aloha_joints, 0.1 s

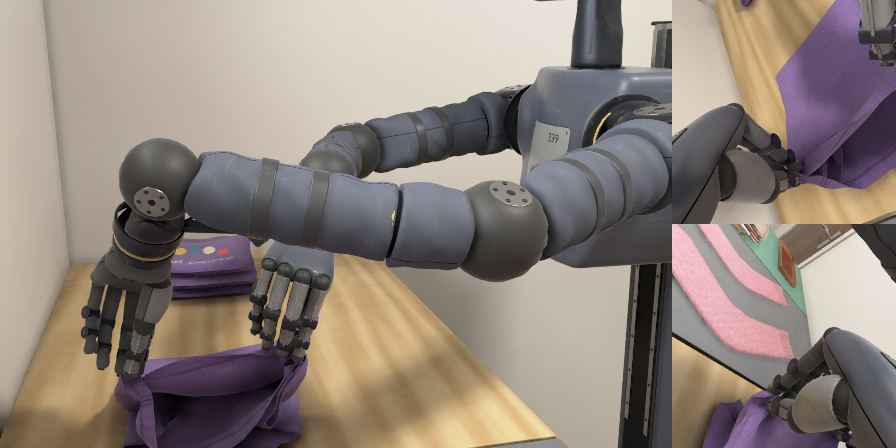R joints 83 -11 -86 68 67 -40 -3, 530 299 903, 32 21 -92, 10 96 25, 0, tips 16 38 125, 22 50 126, 5 48 126, -12 47 122, -28 49 109. L joints 80 36 -59 48 92 -81 -81, 698 313 904, 26 16 -95, -13 98 13, 0, tips 16 -41 125, 23 -51 126, 7 -48 126, -13 -47 122, -28 -49 109. Torso joints 587. Base. Camera 594 1082 1226, -14 -96 -23, -99 15 -2
[1.393, 0.631, -1.029, 0.839, 1.612, -1.420, -1.411, 0.00, 0.016, -0.041, 0.125, 0.023, -0.051, 0.126, 0.007, -0.048, 0.126, -0.013, -0.047, 0.122, -0.028, -0.049, 0.109, 1.447, -0.187, -1.494, 1.188, 1.169, -0.699, -0.050, 0.00, 0.016, 0.038, 0.125, 0.022, 0.050, 0.126, 0.005, 0.048, 0.126, -0.012, 0.047, 0.122, -0.028, 0.049, 0.109, 0.587, 0.000, 0.000, 0.000]

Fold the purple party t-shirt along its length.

[1.422, 0.610, -1.030, 0.825, 1.614, -1.445, -1.389, 0.00, 0.020, -0.076, 0.107, 0.018, -0.031, 0.117, 0.005, -0.038, 0.120, -0.013, -0.047, 0.122, -0.028, -0.049, 0.109, 1.515, -0.169, -1.523, 1.207, 1.243, -0.713, -0.047, 0.00, 0.019, 0.072, 0.108, 0.018, 0.030, 0.117, 0.005, 0.038, 0.120, -0.012, 0.048, 0.122, -0.028, 0.049, 0.109, 0.587, 0.000, 0.000, 0.001]
